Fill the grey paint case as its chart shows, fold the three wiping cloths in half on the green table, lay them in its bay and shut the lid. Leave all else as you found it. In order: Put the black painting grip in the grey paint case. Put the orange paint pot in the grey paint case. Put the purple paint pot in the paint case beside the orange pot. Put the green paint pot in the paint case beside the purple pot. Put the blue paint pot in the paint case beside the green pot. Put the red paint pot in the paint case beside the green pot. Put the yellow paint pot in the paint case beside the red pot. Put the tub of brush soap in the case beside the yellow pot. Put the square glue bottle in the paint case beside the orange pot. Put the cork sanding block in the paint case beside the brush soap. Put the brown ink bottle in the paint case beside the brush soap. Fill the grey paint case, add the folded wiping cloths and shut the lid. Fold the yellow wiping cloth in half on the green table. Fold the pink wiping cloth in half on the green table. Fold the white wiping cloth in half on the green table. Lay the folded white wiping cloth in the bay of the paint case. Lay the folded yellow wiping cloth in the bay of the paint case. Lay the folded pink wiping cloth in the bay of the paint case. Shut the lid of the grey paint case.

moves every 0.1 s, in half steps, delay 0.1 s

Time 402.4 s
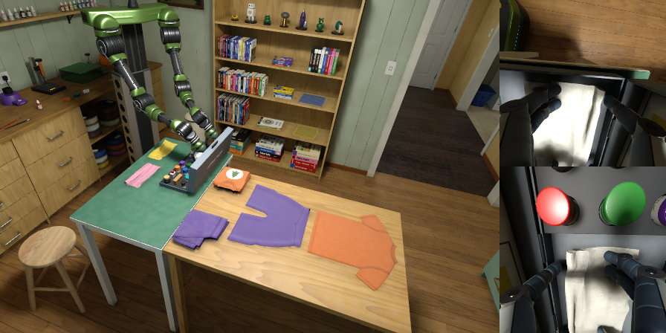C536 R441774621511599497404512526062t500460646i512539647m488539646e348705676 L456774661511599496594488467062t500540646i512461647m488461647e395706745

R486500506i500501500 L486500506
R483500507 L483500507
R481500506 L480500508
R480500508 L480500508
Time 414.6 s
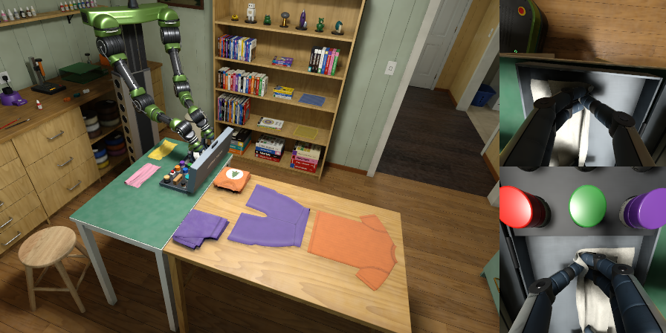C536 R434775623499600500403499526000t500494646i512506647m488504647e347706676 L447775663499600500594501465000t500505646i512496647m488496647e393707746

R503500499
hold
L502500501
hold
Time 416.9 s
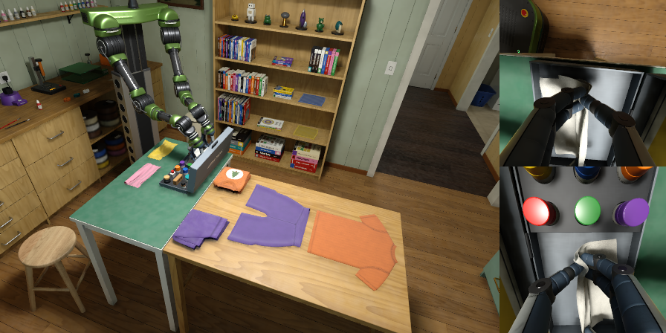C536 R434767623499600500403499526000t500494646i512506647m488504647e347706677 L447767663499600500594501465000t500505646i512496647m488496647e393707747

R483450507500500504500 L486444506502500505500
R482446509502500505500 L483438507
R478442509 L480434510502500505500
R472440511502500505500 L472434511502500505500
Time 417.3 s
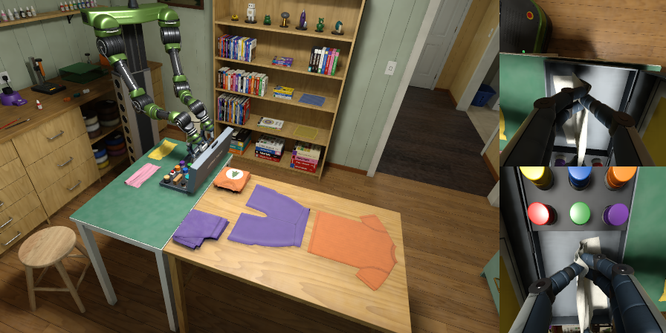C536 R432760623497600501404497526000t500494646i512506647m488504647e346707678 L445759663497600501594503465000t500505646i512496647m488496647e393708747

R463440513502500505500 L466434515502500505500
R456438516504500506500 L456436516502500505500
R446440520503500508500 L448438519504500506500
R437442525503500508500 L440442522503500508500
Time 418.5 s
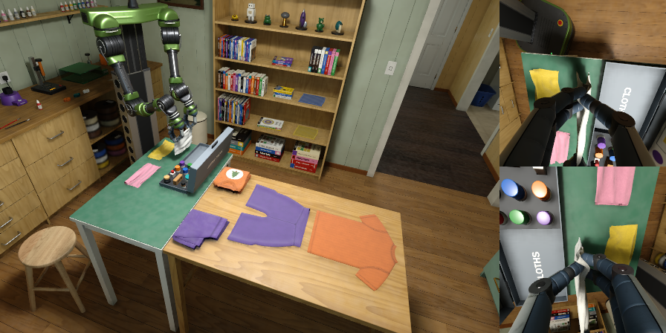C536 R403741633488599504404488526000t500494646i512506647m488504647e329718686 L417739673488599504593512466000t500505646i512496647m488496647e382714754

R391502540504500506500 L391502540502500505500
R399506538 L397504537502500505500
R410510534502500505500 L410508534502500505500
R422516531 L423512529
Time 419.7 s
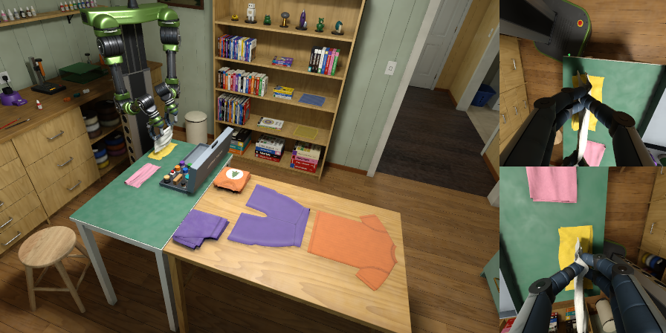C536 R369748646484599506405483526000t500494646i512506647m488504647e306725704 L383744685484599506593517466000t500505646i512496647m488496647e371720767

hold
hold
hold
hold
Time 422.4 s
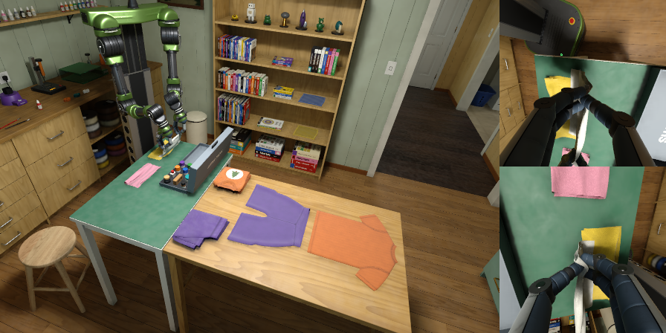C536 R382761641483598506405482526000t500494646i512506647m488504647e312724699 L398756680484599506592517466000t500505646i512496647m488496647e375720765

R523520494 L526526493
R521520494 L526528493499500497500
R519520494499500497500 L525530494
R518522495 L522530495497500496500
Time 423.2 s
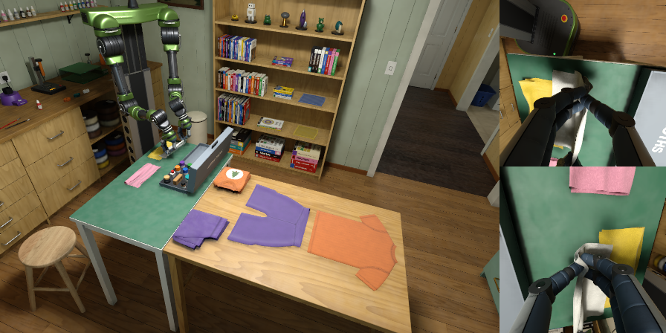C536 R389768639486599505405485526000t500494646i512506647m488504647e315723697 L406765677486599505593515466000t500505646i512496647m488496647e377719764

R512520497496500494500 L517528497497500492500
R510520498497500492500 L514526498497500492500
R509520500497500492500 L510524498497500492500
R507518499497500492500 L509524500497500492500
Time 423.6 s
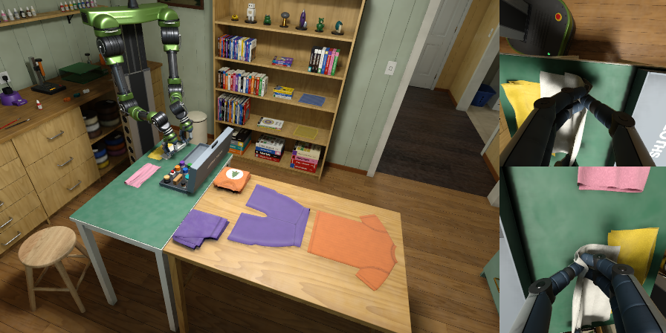C536 R391771638489599504404489526000t500494646i512506647m488504647e315723697 L408770676489599504593511466000t500505646i512496647m488496647e377719764

R507516499497500492500 L507520499496500494500
R504514500 L507518499496500494500
R502510501
R502504501499500497500
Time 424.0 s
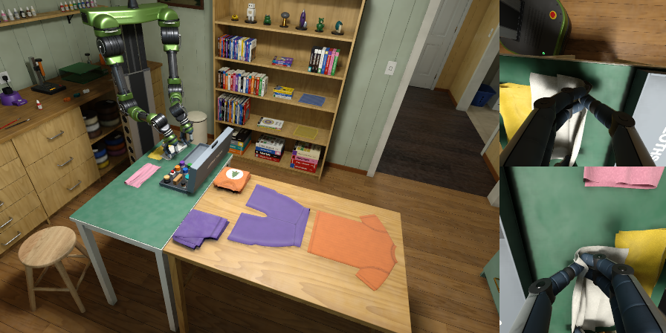C536 R392774638493600503404492526000t500494646i512506647m488504647e314723697 L410773675493600502593507465000t500505646i512496647m488496647e377719764

hold
R499498502
hold
hold
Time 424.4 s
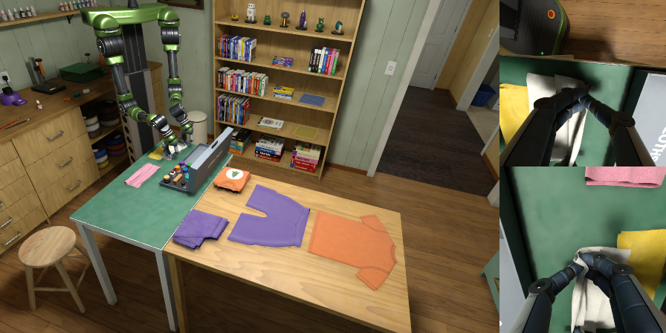C536 R392774638494600502404493526000t500494646i512506647m488504647e314723698 L410774675494600502594507465000t500505646i512496647m488496647e377719764

Rt500527484i500480489m500479488 Lt500473484m500522488
R499498502499502497500t500514491i500491494m500490494 L498498504499500497500t500486491i500509494m500510494
R499498502498502495500t500489498i500513499m500514499 L496498503498500495500t500512499i500486500m500487499
R496496503496502494500t500477500i500523500m500527500 L496498505499500493500t500528500i500473500m500471499
R496496503497502492500t500469501i500528501m500527501 L494498504497500492500t500530501i500473500m500470500
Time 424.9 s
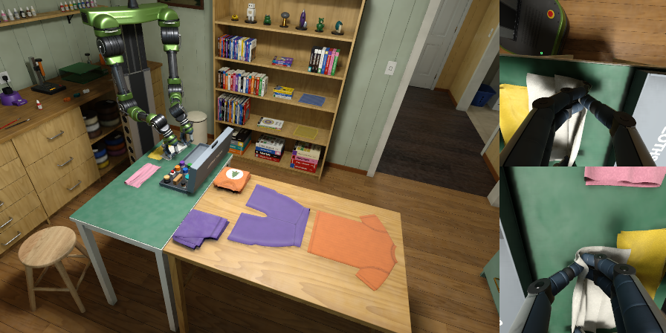C536 R392774638495600502404494527000t500493644i512508645m488506646e313723698 L410774675495600502594506465000t500506644i512494646m488494646e376719765

R496496503497502492500i500521501m500522500 L494496504497500492500t500523500i500478500m500478500
R496496503497502492500t500489500 L494496504497500492500t500510500m500490500
R496496503497500492500m500505500 L494496504497500492500i500495500
R496496503497500492500m500502500 L496498505497500492500m500499500
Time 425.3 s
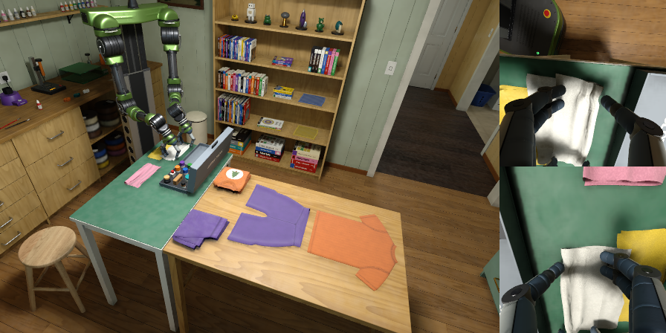C536 R392774638499600501404498528054t500463645i512535647m488534647e311724700 L409773676499600500594501465054t500536645i512466647m488465646e375720766

R496496503497500492500 L494498504497500492500
R496496505497502492500 L494496504497500492500
R496496503497502492500 L494496504497498492500
R496494503497502492500 L493494505497498492500
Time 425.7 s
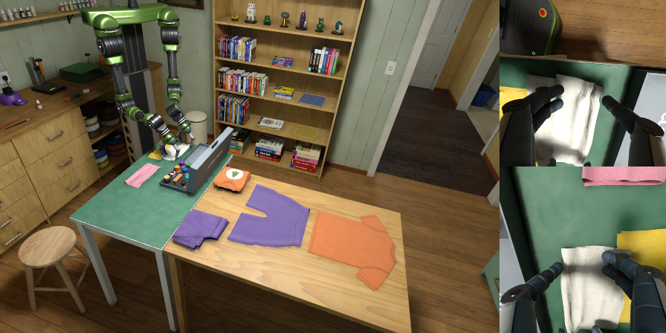C536 R391773638503600499404503528056t500463645i512536647m488536647e309724701 L409773676503600499594497465056t500537646i512465647m488464647e374720767

R496494503497502492500 L493494505497498492500
R496494503 L493494505496498494500
R496494503496502494500 L494494504496500494500
R497494501496502494500 L494496504496500494500
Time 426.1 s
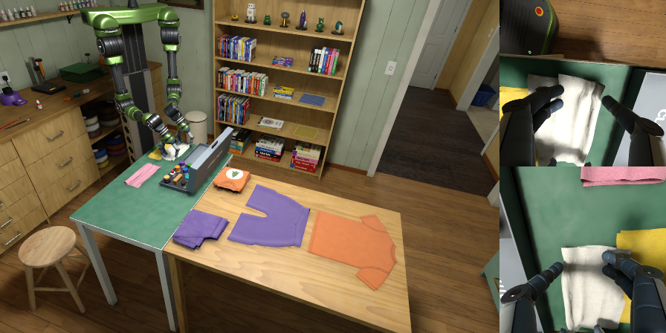C536 R391773638507600498404507529056t500463645i512536647m488536647e307724703 L408773676507600498594493466056t500537646i512465647m488464647e373721769

R496494503497502492500 L494496504498500495500
R496494503 L494496504498498495500
R496494503498500495500 L496496505498498495500
L496496503
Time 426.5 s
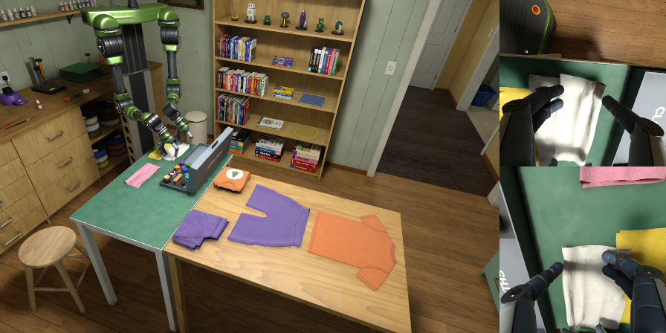C536 R391772638510599497405511530056t500463645i512536647m488536647e305725704 L407772676510599496594489467056t500537646i512465647m488464647e373721770

hold
R499498502
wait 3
R504498500 L503500504
R510500498 L509500504
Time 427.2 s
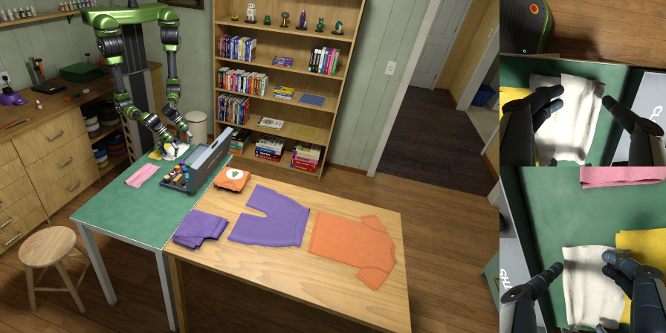C536 R390772638512599496405512529056t500463645i512536647m488536647e305725705 L407772677512599496594488467056t500537646i512465647m488464647e372721770

R518500495 L514502507
R522502495 L519502507
R523502494 L519504507
R523502494 L519504507
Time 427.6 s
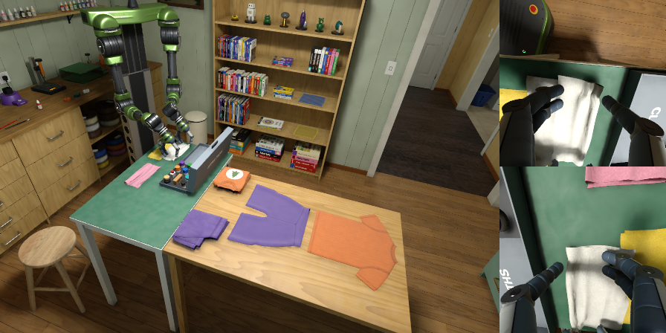C536 R392772637512599496405512529056t500463645i512536647m488536647e306725704 L408772677512599496594488467056t500537646i512465647m488464647e373721771

R518504495 L515506505
R514508498 L511508505
R510510498 L507510504
R506510501 L503512504
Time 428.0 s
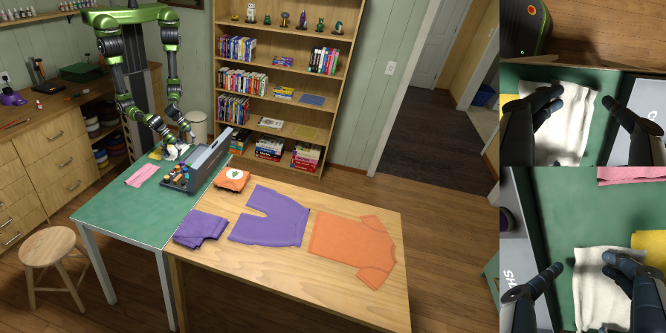C536 R396773636511599496405512529056t500463645i512536647m488536647e309724702 L411773678512599496594488467056t500537646i512465647m488464647e373721771

R502510501 L501510503
R499508502 L499508502
R498506504 L498506504
R496504503 L496504505
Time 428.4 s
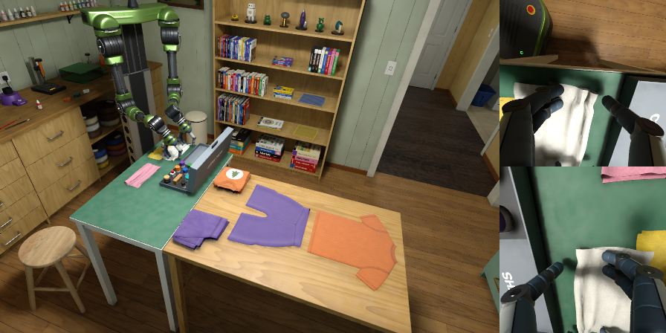C536 R396775636512599496405512529056t500463645i512536647m488536647e309724701 L411775678512599496594488467056t500537646i512465647m488464647e373722771

R494502504 L491502505
R491500505 L487500505
R486500506 L481500506i500499500
R485500508 L479500507
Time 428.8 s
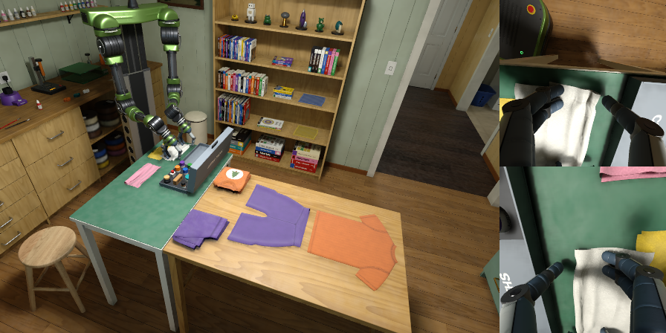C536 R396775636512599496405512529056t500463645i512536647m488536647e309724702 L410775678512599496594488467056t500537646i512465646m488464646e373722771

R483500507 L476500508
R482500509 L474500507
R480500508 L474500507
R480498508 L474500507
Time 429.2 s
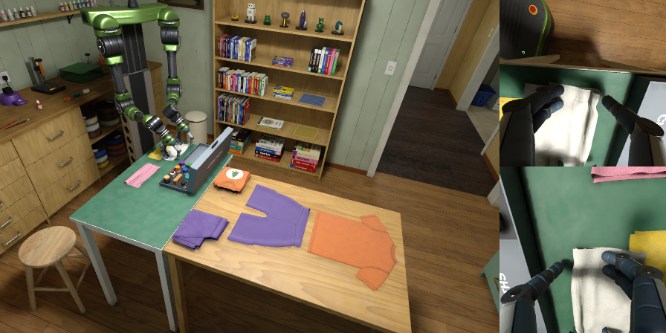C536 R394775637512599496405512529056t500463645i512536647m488536647e307724703 L407775679512599496594488467056t500537646i512465646m488464646e372722773

R481498506 L474500507i500498501
R483498507 L473500509
R483500507 L476500508m500499501
R483500507 L478500509i500497500
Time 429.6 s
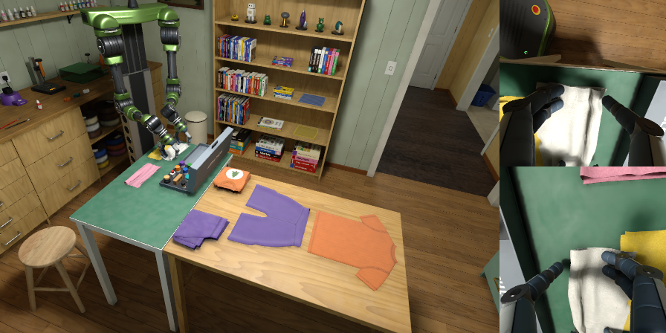C536 R391775638512599496405512529056t500463645i512535647m488536647e305725705 L403775680512599496594488467055t500537646i512465647m488465646e371722774

R486500506 L479500507
R488498505i500502500 L481500506i500497500m500498500
R491498505 Lm500497500
Lm500496500
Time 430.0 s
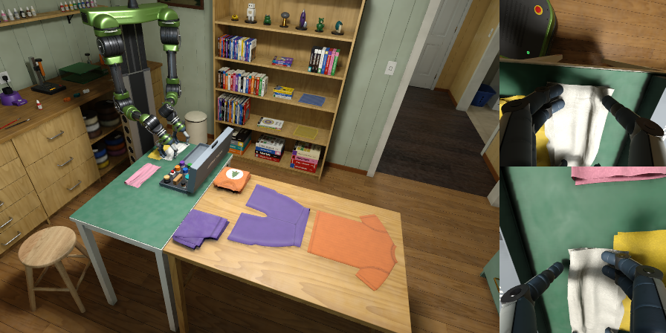C536 R389775639512599496405512529056t500463645i512535647m488536646e303725706 L400775681512599496594488467056t500537646i512464647m488466647e371723775

Ri500501500
Ri500499500 L498500504i500499500m500496501
hold
Lm500496501
Lm500496500
Li500501500
R499500502 L499502502m500495500
hold
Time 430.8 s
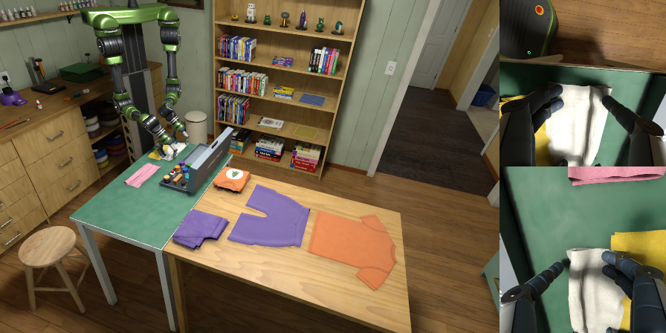C536 R388775639512599496405512529056t500463645i512536647m488536646e303725707 L399775681512599496594488467057t500537646i512463647m488464646e370723775

hold
R499496502 L499496502i500501500
R499490502 L499490502
R499484502i500501500 L499484502m500496501
R499478502 L499478502
R499476502 L499476502m500502500
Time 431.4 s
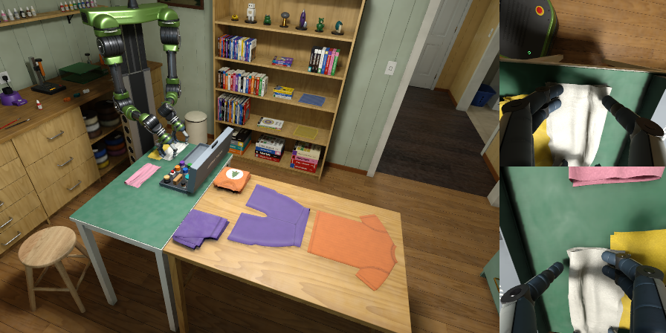C536 R388774639512599496405512529056t500463645i512536647m488536646e303725707 L399774681512599496594488467058t500537646i512464647m488460647e370723775

R501478503 L499480502m500504500
L499486502
hold
R500496500
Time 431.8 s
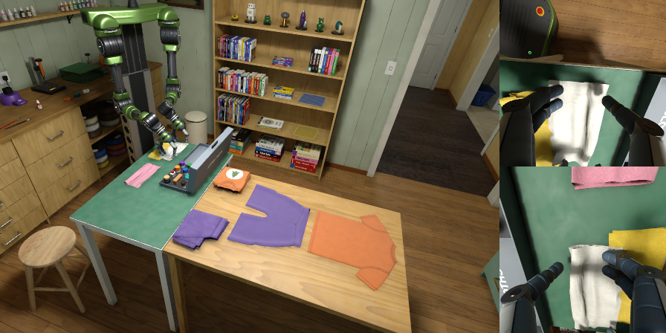C536 R388771639512599496405512529056t500463645i512536646m488536647e303725707 L399771681512599496594488467057t500537646i512464647m488463647e370723775

hold
hold
R499498502
Rt500504500i500496500m500496500 L502498501t500496500i500504500m500505500
R501498503501500503500t500505500i500495500m500495500 L504498500501500503500t500495500i500505500
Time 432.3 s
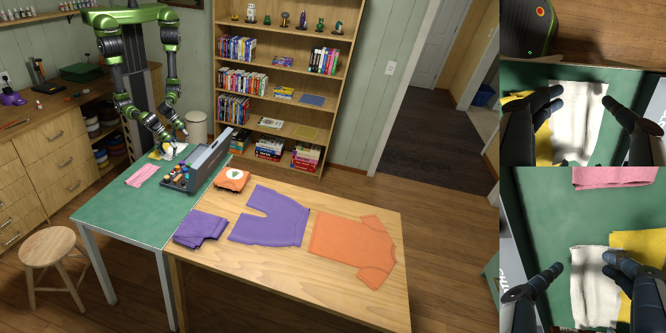C536 R388771639512599496405512529056t500463645i512536646m488536647e303725706 L399771681512599496594488467056t500537646i512464647m488464647e370723775

R504498502502500505500t500505500i500495500m500495500 L508498497502500505500t500495500i500505500m500506500
R506498501503500508500t500505500i500495500m500495500 L513498495503500508500t500495500i500505500m500506500
R507498499504500511500t500505500i500495500m500495500 L520498492504500511500t500499500i500501500m500502500
R510498498505500513500i500497500m500497500 L522498491505500513500t500492498i500506499m500506498
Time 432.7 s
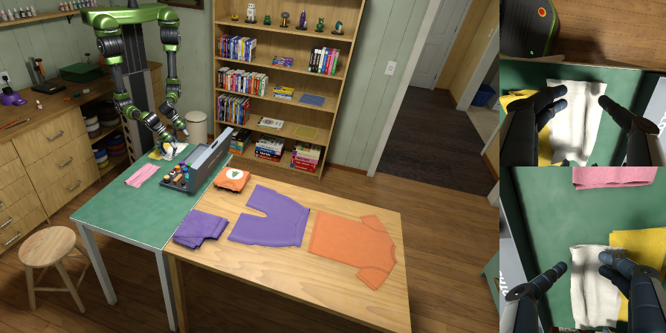C536 R388771639509600497405509530044t500469645i512530647m488530647e304725705 L401771680509600497594490467044t500531646i512470647m488471647e371722774

R510496498504500515500t500511497i500492498m500492498 L523496489504500515500t500497500i500503500m500502500
R510496498504500515500t500503500i500497500m500497500 L523496489504500515500t500494499i500505499m500506499
R509496500505500513500t500498501i500500501m500501501 L522498491505500513500t500501500i500500501m500499500
R506498501505500513500i500502501m500503501 L520498492504500511500t500502500
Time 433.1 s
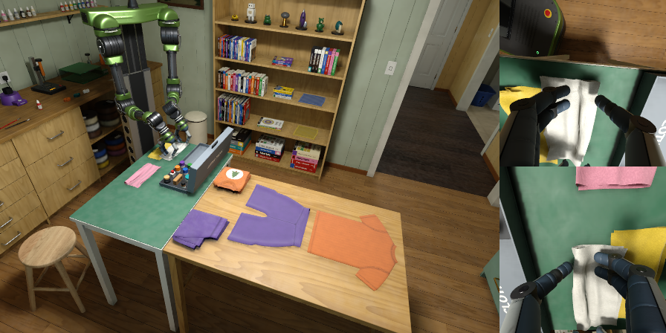C536 R390771638501600499404501530032t500476644i512525646m488525646e308724702 L404771678501600499594499467034t500526645i512474646m488475646e373721770

R506498501504500511500 L517498493504500511500i500499500
R504498500i500501500
hold
L502498501
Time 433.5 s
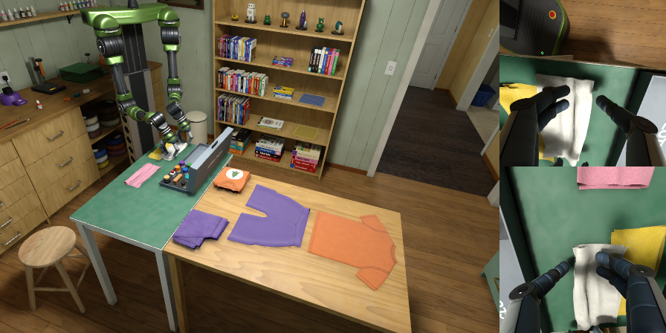C536 R391771638496600502405496530038t500472646i512527647m488527647e311724699 L406771677496600501594504467038t500528645i512473646m488473646e375720767

hold
hold
R499504502 L499506502
R499512502 L499512502
R499518502 L498518504
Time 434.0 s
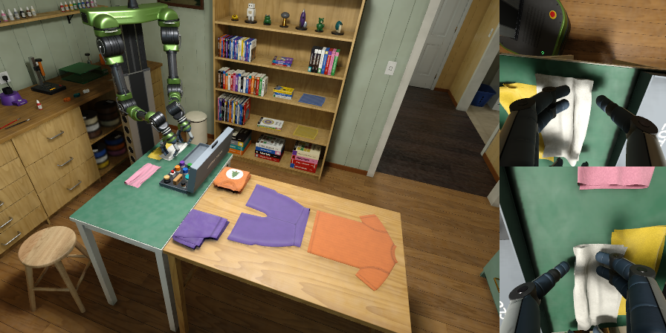C536 R391771638496600502405495530038t500472646i512527647m488527647e312724699 L407771677496600501594504467038t500528645i512473646m488473646e375720767

R499522502 L498520504
R499520502 L498520504
R499518502 L499518502
R499514502 L499516502
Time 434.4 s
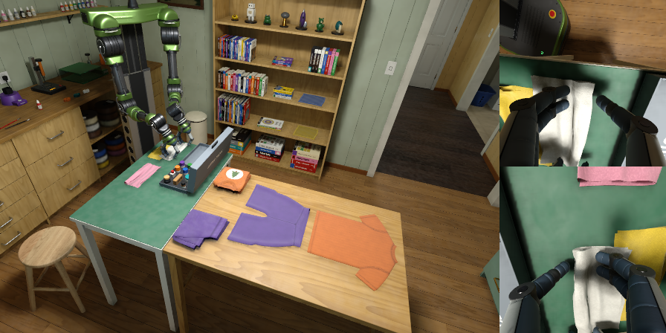C536 R391774638496600502405495530038t500472646i512527647m488527647e312724699 L406774677496600501594505467038t500528645i512473646m488473646e375720767

R498512504 L499512502
R498510504 L499508502
L499506502
hold
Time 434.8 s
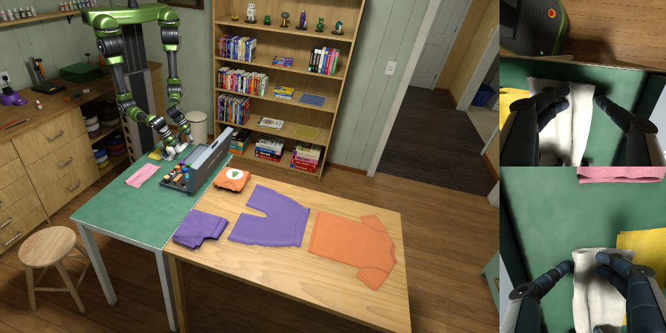C536 R391776638496600502405495530038t500472646i512527647m488527647e311724699 L406776677496600501594505467038t500528645i512473646m488473646e375720767

hold
hold
R496502503t500505500i500495500m500495500 L496502503t500496500i500504500m500504500
R494502504 L494502504
R491502505t500505500i500495500m500495500 L491502505i500504500m500504500
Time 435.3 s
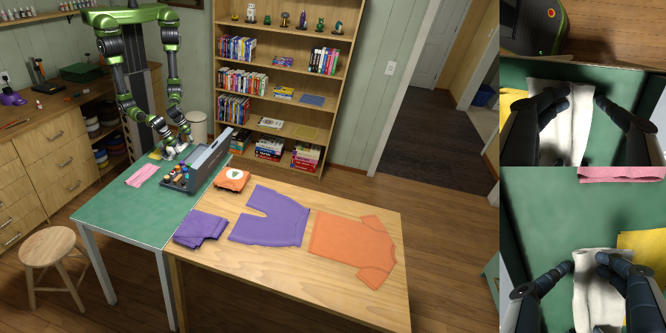C536 R391776638496600501405496530034t500473646i512525647m488525647e311724700 L406776677496600501594504467036t500527645i512475646m488475646e375720767

R488504505t500506500i500495500m500495500 L488502505t500496500i500504500m500504500
R488504507t500504499i500497499m500497499 L488502507t500496500i500504500m500504500
R488504507t500511497i500492498m500492498 L488502507t500496500m500504500
R486504506t500517494i500488496m500488496 L488502507t500495500
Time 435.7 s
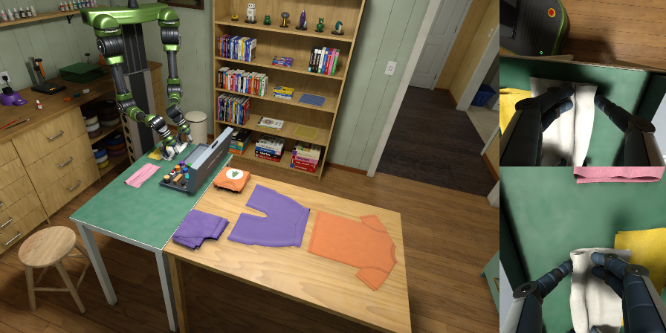C536 R390776638496600501405496530025t500477645i512520646m488520646e311724700 L405776678496600501594504467029t500525645i512480646m488479646e374720768

R488502505t500513495i500491497m500491497 L488502505
R489498504t500506498i500495499m500495499 L488502505t500496499i500503500m500503500
R491498505t500499502i500500501m500500501 L488502505t500488496i500509497m500509497
Rt500496503i500502502m500502502 Lt500483493i500514495m500513495
